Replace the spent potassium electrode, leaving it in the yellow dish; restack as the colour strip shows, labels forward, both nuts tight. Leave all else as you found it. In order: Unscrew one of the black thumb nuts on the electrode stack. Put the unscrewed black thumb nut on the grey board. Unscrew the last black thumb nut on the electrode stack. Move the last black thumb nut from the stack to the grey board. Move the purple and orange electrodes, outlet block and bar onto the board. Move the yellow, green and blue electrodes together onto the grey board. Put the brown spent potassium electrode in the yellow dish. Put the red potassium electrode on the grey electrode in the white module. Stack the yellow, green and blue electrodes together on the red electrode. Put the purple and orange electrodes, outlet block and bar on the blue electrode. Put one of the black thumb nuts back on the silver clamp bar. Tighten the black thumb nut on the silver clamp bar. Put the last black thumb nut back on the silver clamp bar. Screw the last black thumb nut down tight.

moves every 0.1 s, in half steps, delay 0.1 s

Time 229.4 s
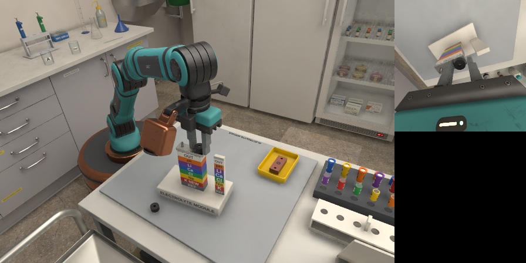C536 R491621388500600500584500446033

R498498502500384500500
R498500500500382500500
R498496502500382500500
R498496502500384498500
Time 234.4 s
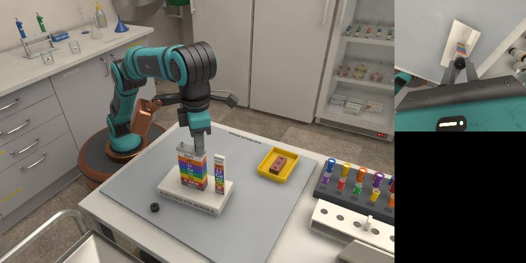C536 R490621388500600500511500401023

hold
R500498500498504500500
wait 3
R500498500500502498515
hold
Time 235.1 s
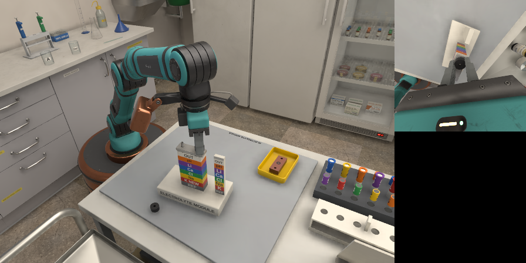C536 R490621388500600500510500400023

hold
R498496502498502500500
hold
hold
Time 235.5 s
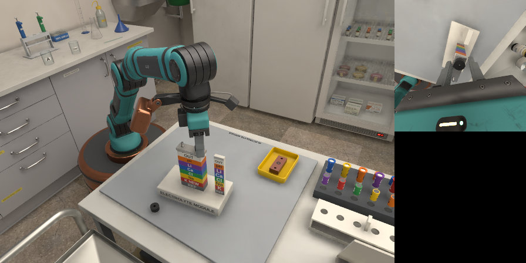C536 R491622388500600500509500400038

hold
R498480502
R498462502
R498452498
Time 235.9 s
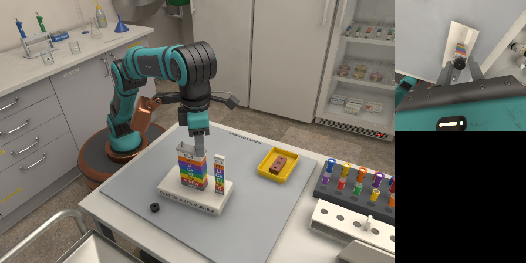C536 R491621388500600500508500400038

R490456494500502500500
R471472488500504500500
R445486482500506500500
R419498480500506500500
